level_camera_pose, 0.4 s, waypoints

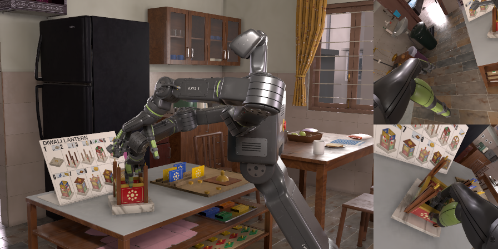R -226 454 1698, -2 100 7, -26 -8 96, 8, tips 15 33 125, 24 56 126, 7 58 126, -10 42 60, -22 41 54. L -145 249 1262, 0 100 0, 95 1 -31, 96, tips 15 12 123, 21 -106 124, 4 -106 125, -13 -107 122, -28 -104 102. Base. Camera 574, 0 12 99, 100 -1 0
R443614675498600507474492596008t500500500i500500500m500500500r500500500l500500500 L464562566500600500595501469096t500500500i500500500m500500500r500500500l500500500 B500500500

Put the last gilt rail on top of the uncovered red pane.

R443613675498600507474492596013t500497500i500503500m500504500
